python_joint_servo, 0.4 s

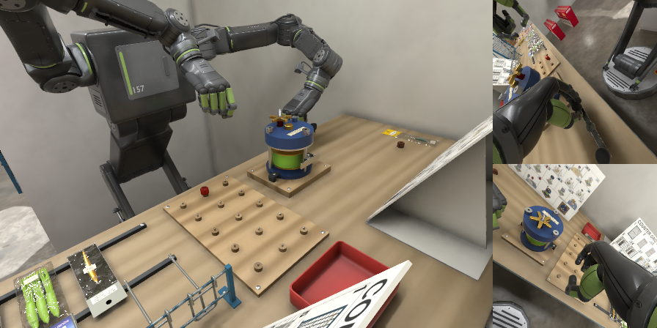R joints 126 14 -107 122 -101 73 -74, 384 22 173, 0 0 -100, 100 9 0, 13, tips 18 27 106, 18 67 108, 6 43 74, -10 40 66, -22 39 60. L joints 101 68 -113 99 129 -68 -82, 401 284 50, 0 1 -100, 18 98 1, 12, tips 15 -33 124, 24 -61 125, 7 -61 124, -10 -41 57, -21 -40 52. Torso joints 357. Base. Camera 920 -343 408, -67 55 -49, 66 75 -7
right.servo_j([2.205, 0.243, -1.869, 2.133, -1.763, 1.273, -1.291])
right.gripper.move(0.013)
right.move_thumb(0.018, 0.027, 0.106)
right.move_index(0.018, 0.067, 0.108)
right.move_middle(0.006, 0.043, 0.074)
right.move_ring(-0.010, 0.040, 0.066)
right.move_little(-0.022, 0.039, 0.060)
left.servo_j([1.769, 1.185, -1.973, 1.731, 2.251, -1.184, -1.427])
left.gripper.move(0.012)
left.move_thumb(0.015, -0.033, 0.124)
left.move_index(0.024, -0.061, 0.125)
left.move_middle(0.007, -0.061, 0.124)
left.move_ring(-0.010, -0.041, 0.057)
left.move_little(-0.021, -0.040, 0.052)
torso.move(0.357)
base.move(0.000, 0.000, 0.000)

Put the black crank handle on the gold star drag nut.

right.servo_j([2.203, 0.243, -1.872, 2.135, -1.768, 1.272, -1.287])
right.gripper.move(0.014)
right.move_thumb(0.018, 0.026, 0.106)
right.move_index(0.017, 0.068, 0.108)
right.move_middle(0.006, 0.044, 0.074)
right.move_little(-0.021, 0.039, 0.059)
left.servo_j([1.821, 1.168, -1.995, 1.737, 2.276, -1.196, -1.390])
left.gripper.move(0.000)
left.move_thumb(0.017, -0.052, 0.116)
left.move_index(0.022, -0.049, 0.121)
left.move_middle(0.006, -0.052, 0.120)
left.move_ring(-0.010, -0.043, 0.056)
left.move_little(-0.022, -0.042, 0.050)
torso.move(0.358)
